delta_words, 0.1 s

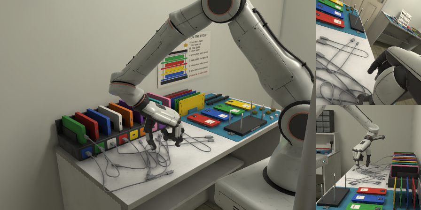R 21 512 996, 4 100 6, 99 -5 15, 45, tips 21 21 175, 21 112 176, 9 62 105, -14 57 94, -30 56 85. Base. Camera 572, -1 34 94, 100 2 0

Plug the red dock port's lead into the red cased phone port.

R right 12 down 11 tipaway 3 cw 1 tipright 6t500501500m500500499r500500500l500500500 B500500500
